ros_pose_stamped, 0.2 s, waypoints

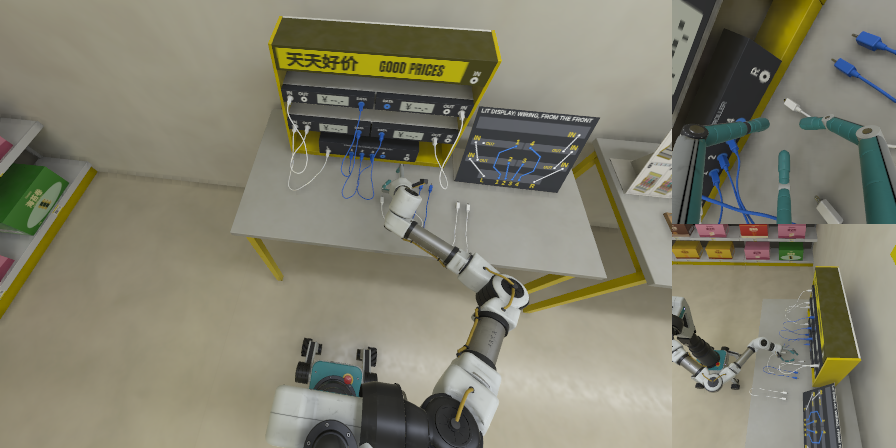R 843 -146 58, 78 1 -63, -63 -1 -78, 43, tips 0 -27 199, 24 15 199, -25 15 199. Base. Camera 148 2 961, 45 7 -89, 14 -99 0
pose: {position: {x: 0.8427, y: -0.1461, z: 0.0577}, orientation: {x: -0.641, y: 0.635, z: -0.304, w: 0.306}}
gripper: {position: 0.0435}
thumb: {thumb_x: 0.0000, thumb_y: -0.0273, thumb_z: 0.1994}
index: {index_x: 0.0244, index_y: 0.0147, index_z: 0.1993}
middle: {middle_x: -0.0247, middle_y: 0.0146, middle_z: 0.1992}
base: {forward: 0.0000, left: 0.0000, turn_left: 0.000}

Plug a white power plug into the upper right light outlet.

pose: {position: {x: 0.7840, y: -0.1178, z: 0.0569}, orientation: {x: -0.640, y: 0.637, z: -0.304, w: 0.305}}
gripper: {position: 0.0424}
thumb: {thumb_x: 0.0000, thumb_y: -0.0278, thumb_z: 0.1996}
index: {index_x: 0.0241, index_y: 0.0143, index_z: 0.1991}
middle: {middle_x: -0.0243, middle_y: 0.0141, middle_z: 0.1991}
